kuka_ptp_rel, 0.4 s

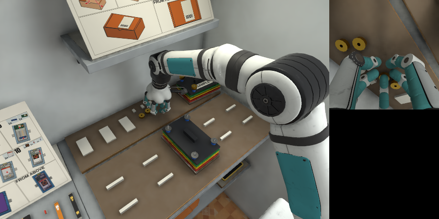R joints 3 30 86 0 54 -90, 698 -31 51, 18 -1 -98, 5 100 0, 24, tips 0 -23 145, 18 -6 144, 11 15 144, -11 15 144, -18 -6 144. Torso joints 534. Base. Camera 186 309 648, 57 -42 -70, -60 -80 -1

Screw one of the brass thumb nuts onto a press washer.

PTP_REL {A1 1.59, A2 0.50, A3 -0.86, A4 0.22, A5 0.13, A6 -8.50}
GRIP(33.0)
